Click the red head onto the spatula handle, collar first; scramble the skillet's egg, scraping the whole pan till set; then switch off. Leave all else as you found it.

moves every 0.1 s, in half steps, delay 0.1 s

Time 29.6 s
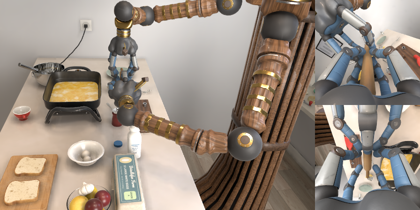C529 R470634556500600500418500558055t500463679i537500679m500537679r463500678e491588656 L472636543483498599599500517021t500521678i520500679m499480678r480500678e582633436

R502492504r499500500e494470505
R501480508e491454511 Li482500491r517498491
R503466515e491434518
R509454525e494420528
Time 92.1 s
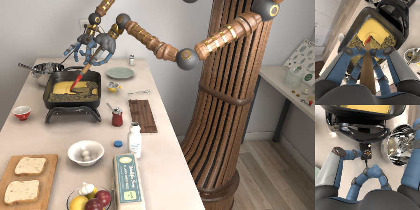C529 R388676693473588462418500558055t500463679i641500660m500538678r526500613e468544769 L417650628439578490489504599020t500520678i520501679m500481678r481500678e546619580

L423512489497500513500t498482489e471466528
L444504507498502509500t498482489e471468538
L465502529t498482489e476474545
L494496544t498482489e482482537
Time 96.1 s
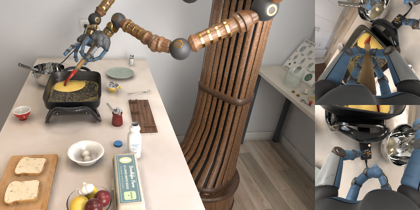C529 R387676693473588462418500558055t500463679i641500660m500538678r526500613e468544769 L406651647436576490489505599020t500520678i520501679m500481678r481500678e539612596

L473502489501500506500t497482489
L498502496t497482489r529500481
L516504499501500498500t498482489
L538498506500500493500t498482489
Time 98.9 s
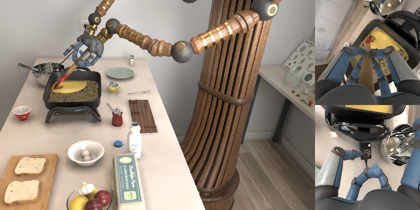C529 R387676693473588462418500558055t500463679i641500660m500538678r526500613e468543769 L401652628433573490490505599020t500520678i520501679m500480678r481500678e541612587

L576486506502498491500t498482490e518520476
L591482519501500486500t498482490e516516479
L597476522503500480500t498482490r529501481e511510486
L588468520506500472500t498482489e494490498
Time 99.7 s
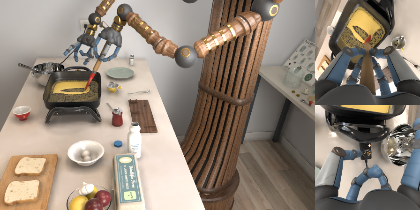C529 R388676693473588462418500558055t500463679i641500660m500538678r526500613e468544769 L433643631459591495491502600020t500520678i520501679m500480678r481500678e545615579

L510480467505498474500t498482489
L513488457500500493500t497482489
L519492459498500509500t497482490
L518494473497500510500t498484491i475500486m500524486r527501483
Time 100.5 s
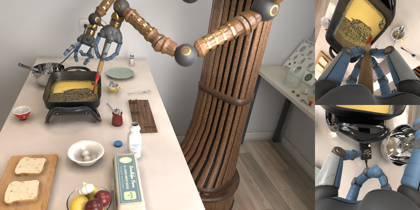C529 R388676693473588462418500558055t500463679i641500660m500538678r526500613e468544769 L437639622467594496491501600021t500521678i521501679m501480678r481500678e544612576

Lt498483490i475499485m499524486r528501482
Lt498481489i472499483m499526484r530501480
L507496498502500501500t498482489
Lt498482489
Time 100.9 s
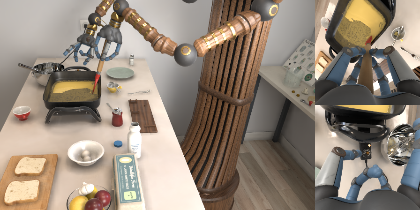C529 R388676693473588462418500558055t500463679i641500660m500538678r526500613e468543769 L436639622467594496491501600020t500520678i521501679m501480678r481500678e544612576

Lt498482489
Lt498482489r529501481
Lt498482489
L498504499497498508500t498482489
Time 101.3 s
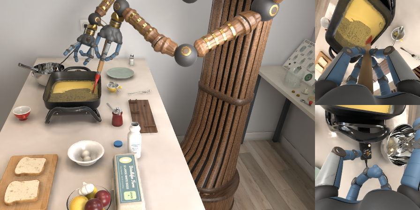C529 R387676693473588462418500558055t500463679i641500660m500538678r526500613e468544769 L437639622467594496491501600020t500520678i521501679m500480678r481500678e544612575

L488522496493496522500t498482489e517522491
L474534495492498534500t498482489
L455538490491500538500t498482490
L435542486493500535500t498482490
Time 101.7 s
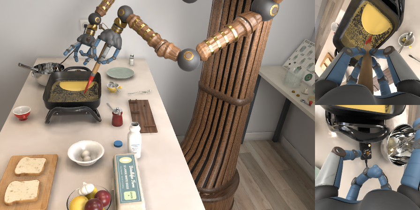C529 R388676693473588462418500558055t500463679i641500660m500538678r526500613e468543769 L431644621451587491489504599020t500520678i521500679m500480678r481500678e548617573

L417534484495500529500t498482489i472500483r530500480
L409524483496500522500t498482489e479482521
L414516484496500515500t498482489e469468524
L433510476499502512500t498482489e474472518
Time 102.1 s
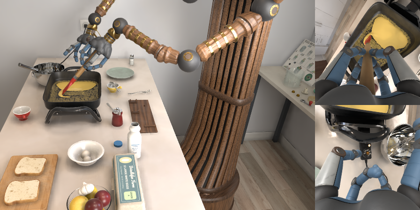C529 R387676693473588462418500558055t500463679i641500660m500538678r526500613e468544769 L412651617436576487487506599020t500520678i520500679m500480678r481500678e548619576

L461504462498502509500t498482490
L489500451499500504500t498482490r529501481
L521496453t498482490
L546492470502500497500t498484490i475500485m500524485r527501482
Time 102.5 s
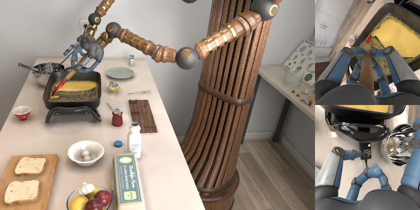C529 R387676693473588462418500558055t500463679i641500660m500538678r526500613e468543769 L404653609433573487488506599020t500520678i520500679m500480678r481500678e546616576

L568488494500500493500t498487493i479500489m500520489r523500486e522516474
L583484513501500488500t498485491i476500486m500522487r527500483e521516479
L594478522503500482500t498483490i474500484m500525485r529500481e517514485
L594472522504500475500t498482489i472500483m499527483r531500479e505500491
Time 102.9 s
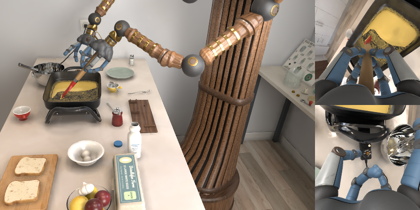C529 R388676693473588462418500558055t500463679i641500660m500538678r526500613e468544769 L419650608437577489488505599020t500520678i521501679m501480678r481500678e553622569

L582464515504500468500t498482489e482476497
L561462512506500462500t498482489r529501480e462454506
L543464510508498460500t498482489r529501481
L527468498506498462500t498482490
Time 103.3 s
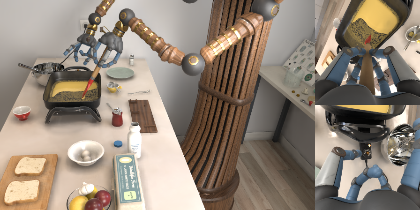C529 R388676693473588462418500558055t500463679i641500660m500538678r526500613e468544769 L436644611456589492489504599020t500520678i520501679m500480678r481500678e552620567

L514476478506500466500t498482489r530500480
L510482460t498482489
L516488457500500503500t498482490
L514502463497500518500t498484491i475500486m500524486r527500483
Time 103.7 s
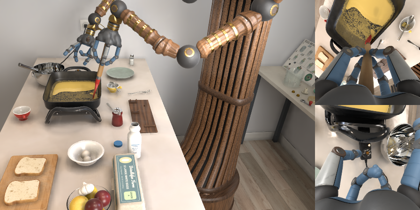C529 R387677693473588462418500558055t500463679i641500660m500538678r526500613e468544769 L439640605472596495490502599020t500520678i520500679m500480678r481500678e546611568

L496520479495500529500t498488494i481500490m500519490r521500488
L473532492492500537500t498486492i478500487m500521488r526500484e539546489
L454540495491500538500t498484491i474500485m499524486r528501482e532540497
L435540490493500535500t498482489i472499483m499527484r530501480e520528507
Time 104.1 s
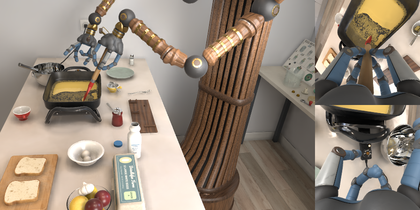C529 R388676693473588462418500558055t500463679i641500660m500538678r526500613e468544769 L435645601451587491489504599021t500520678i521501679m501480678r481500678e555621563

L417534484495500526500t498482489e497506518
L408524482497500520500t498482489e476484522
L412516483498500516500t498482489r530500480e467474523
L431510478499500512500t498482489e471474518
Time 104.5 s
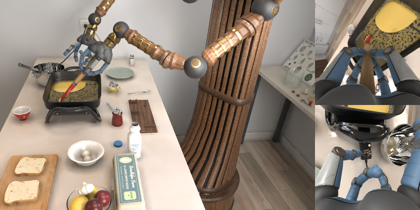C529 R387676693473588462418500558055t500463679i641500660m500538678r526500613e468544769 L415651597436576488488505599020t500520678i520500679m500480678r481500678e555622566

L460504464498500509500t498482489e485482503
L490498454t498482489m500527483
L520496455500500500500t498482489
L545492471501500496500t498482490i472500483r529500481
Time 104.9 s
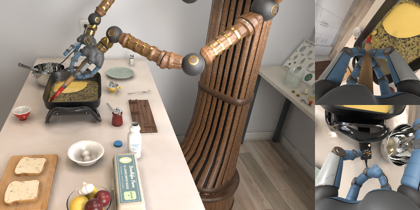C529 R387676693473588462418500558055t500463679i641500660m500538678r526500613e468544769 L408652589433573487487506599020t500520678i520500679m500480678r481500678e553619566

L568488494502500494500t498487493i479500488m500521488r523501486
L583484513503500490500t498486492i478500487m500522487r525501484e530520480
L595478520502500484500t498484491i475500485m500524485r528500482e522510481
L593472521504500475500t498482489i472500483m500527483r531500479e505496486
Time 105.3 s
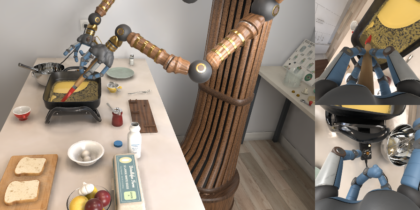C529 R388676693473588462418500558055t500463679i641500660m500538678r526500613e468544769 L423650588437577488488505599020t500520678i521501679m500480678r481500678e561625560

L581466517506500466500t498482489e480474493
L561462512506500462500t498482489r530500480e461452498
L543464510508500460500t498482490r529500481e448440505
L527468498507500465500t498482489r530500480
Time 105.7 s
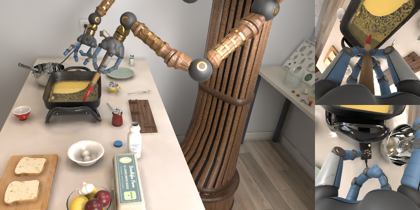C529 R388676693473588462418500558055t500463679i641500660m500538678r526500613e468544769 L440644591456590492489504599020t500520678i520501679m500480678r481500678e560622557

L517478478505500474500t498482489
L512488461t498482490
L510494455498498506500t498482490
L509496462496498515500t498483490
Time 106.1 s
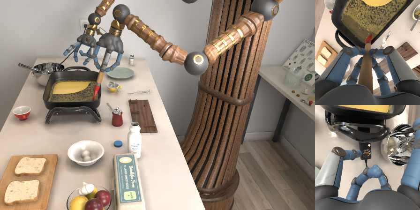C529 R387676693473588462418500558055t500463679i641500660m500538678r526500613e468544769 L443640586469595495490502599020t500520678i521501679m501480678r481500678e555614557

L508496483t498482489
Lt498482489
Lt498482490m499527483
Lt498482490
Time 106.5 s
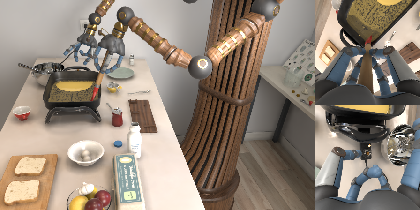C529 R388676693473588462418500558055t500463679i641500660m500538678r526500613e468544769 L443640582464593493489503599020t500520678i521501679m501480678r481500678e559617554

Lt498482490
Lt498482490
Lt498482490
L497508498497500510500t498482490
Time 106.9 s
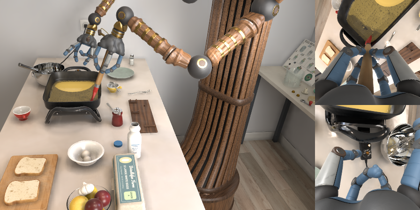C529 R387676693473588462418500558055t500463679i641500660m500538678r526500613e468544769 L443640582464593493489503599020t500520678i521501679m500480678r481500678e558617554

L484524495496500522500t498482490
L469534494495498529500t498482489r530501480e529536502
L456536491493500532500t498482489i472499483r529501481
L440534487494500528500t498482489
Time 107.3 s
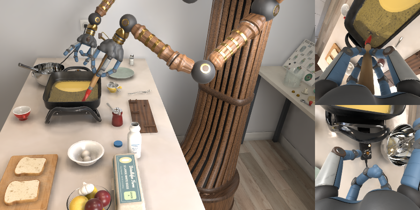C529 R388676693473588462418500558055t500463679i641500660m500538678r526500613e468544769 L437645581449586490487505599020t500520678i521501679m500480678r481500678e563623554

L425526486497500523500t498482489r530500480
L423520486497500518500t498482490
L430514486497500513500t498482490e468476516
L447508490498500509500t498482489e471476511
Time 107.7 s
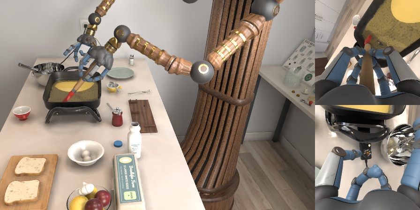C529 R387676693473588462418500558055t500463679i641500660m500538678r526500613e468544769 L420651578437577487487506599020t500520678i520500679m500480678r481500678e562625558

L468504493500500507500t498482489e480482510
L492500497t498483489r529501481e491492505
L514504498501500498500t498483490i472500483e499502502
L536500502501500496500t498483490e511512496
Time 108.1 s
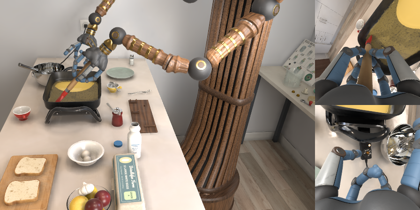C529 R388676693473588462418500558055t500463679i641500660m500538678r526500613e468544769 L415651577434574487487505599020t500520678i520500679m500480678r481500678e559621559

L558490509500500493500t498482490e520516490
L576480516501500488500t498482490r529500481e521514489
L588476517503500482500t498482490m500527483e517508488
L583472516505500476500t497482490e499490489
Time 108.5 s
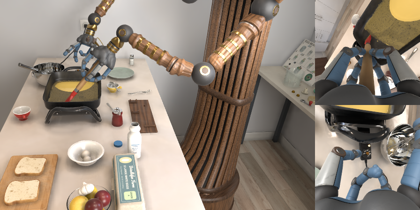C529 R387676693473588462418500558055t500463679i641500660m500538678r526500613e468544769 L427649579439579488487505599020t500520678i520501679m500480678r481500678e564626556

L570468514506500469500t497482489e479468491
L550468511506500466500t497482490
L534470508506500466500t497482490
L519476517506500466500t497482490
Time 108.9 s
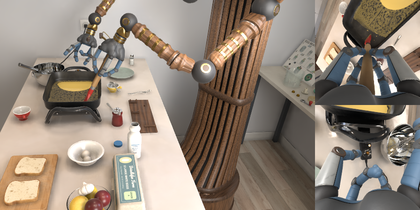C529 R388676693473588462418500558055t500463679i641500660m500538678r526500613e468544769 L441644582457590491488504599020t500520678i520501679m500480678r481500678e563622554

L506476535506500472500t497482489r530500480
L502480547t497482490
L502486547499500502500t497482490
L495504529495500516500t497486492i477500488m500522487r525500485
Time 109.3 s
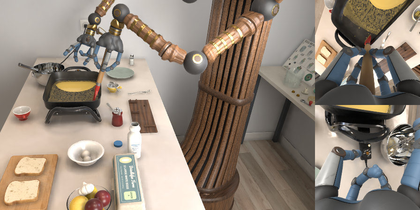C529 R387676693473588462418500558055t500463679i641500660m500538678r526500613e468544769 L442640589470595494488503599020t500520678i520500679m500480678r481500678e554614558

L484522508495500529500t498487493i480500489m500520488r523500486e528538496
L468536493495500536500t498485491i477500486m500523486r526500483e538546494
L450542487494500538500t498483490i474500484m500526484r529500481e533542503
R501498498 L428538485493500532500t498482489i472500483m500527483r530500480e513524513
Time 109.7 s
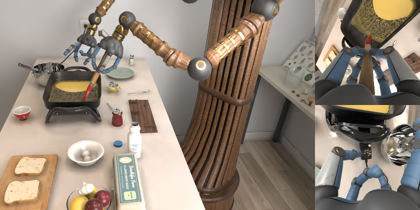C529 R388676693473588462418500558055t500463679i641500660m500538678r526500613e468544769 L436645591450586490487504599020t500520678i521501679m500480678r481500678e559621558

L412530483495502526500t498482489e488500519
L409522483495502519500t498482489e473484522
L417514484496500515500t498482489e465474523
L436508501499500512500t498482490e464474528
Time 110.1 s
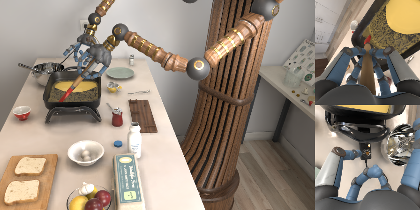C529 R387676693473588462418500558055t500463679i641500660m500538678r526500613e468544769 L416651587436576487487506599020t500520678i520501679m500480678r481500678e558622561

L456502521t498482490e468478531
L484498538t498482489e475486529
L509494547500500500500t497482489e487496520
L541490542501500496500t497482490i473500484m500526484r529500482e504508505
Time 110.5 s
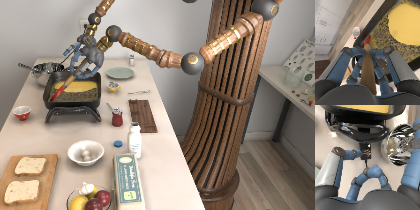C529 R387676693473588462418500558055t500463679i641500660m500538678r526500613e468544769 L408652593434574487487506599020t500521678i520501679m500481678r481500678e552619567

L569486525503500492500t498488493i481500489m500519489r522500487
L587482514504500488500t498486492i478500488m500521488r524500485
L597478514503500482500t498484491i475500486m500524486r527499483
L592470515505500474500t498482489i473500483m500526483r530499480e500490487
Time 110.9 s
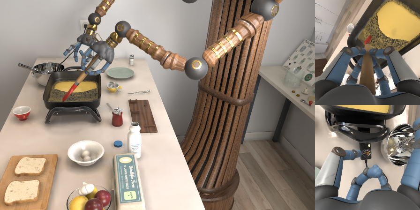C529 R388676693473588462418500558055t500463679i641500660m500538678r526500613e468544769 L423650599439578488487505599021t500521678i521501679m500481678r481500678e557624565

L577464514507500465500t498482489i472500483m500527483e476464492
L555462510506500462500t498482489
L538464509506500459500t498482489r530500480
L517472518505500464500t498482489
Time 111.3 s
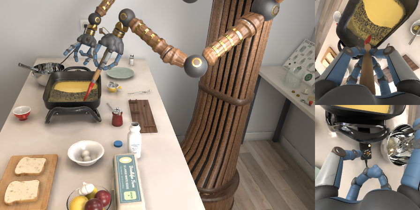C529 R388676693473588462418500558055t500463679i641500660m500538678r526500613e468544769 L438643601459591492488504599020t500520678i520501679m500481678r481500678e555620563

L498478532505500471500t498482489
L496484542503500487500t498482489
L500490546500500507500t498482489
L504494531497500513500t498485492i477500487m500522487r525500485
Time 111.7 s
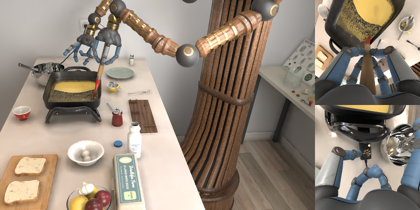C529 R387677693473588462418500558055t500463679i641500660m500538678r526500613e468544769 L438640609473596494488503599020t500520678i520501679m500481678r481500678e545610569

L507494510t498488493i481500489m500519489r521500487
Lt498486493i478500488m500521488r525500485
Lt498484491i475500486m500524486r527500483
Lt498482489i472500483m500526483r530500480
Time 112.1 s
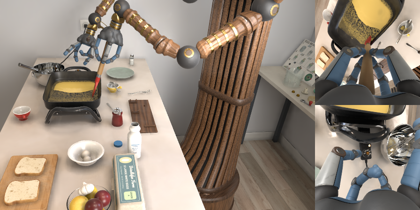C529 R388676693473588462418500558055t500463679i641500660m500538678r526500613e468543769 L439639611469595493488504599021t500521678i521501679m501481678r481500678e546612570

Lt498481489
L503496502t498482489
L503496502t498482489
Lt498482490r529500481
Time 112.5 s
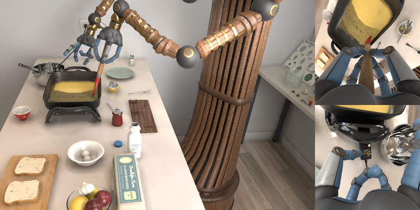C529 R387676693473588462418500558055t500463679i641500660m500538678r526500613e468544769 L438639612469595493488504599020t500521678i521501679m501481678r481500678e546612570

Lt498482489
Lt498482490
Lt498482489
L502502501501502506500t498482489
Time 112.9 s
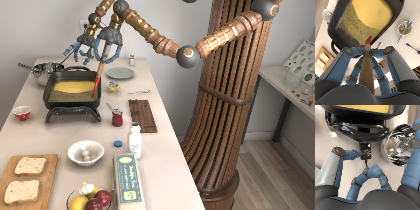C529 R387676693473588462418500558055t500463679i641500660m500538678r526500613e468544769 L438639612469595493488503599020t500521678i521501679m501481678r481500678e546612571

L491518498500504520500t498482489e521524486
L478532493497504533500t498482489
L460538490495502539500t498482489
L441540488495500536500t498482489i472499482
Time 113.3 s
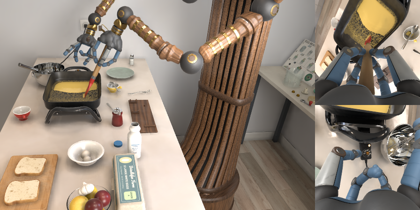C529 R388676693473588462418500558055t500463679i641500660m500538678r526500613e468544769 L433644611453588493490503599020t500520678i521501679m501481678r481500678e551618568

L419534483495500529500t498482489
L408526482495500524500t498482490m499526484e478484519
L412518483497500518500t498482490e467470520
L426512491499500512500t498482490r528500482
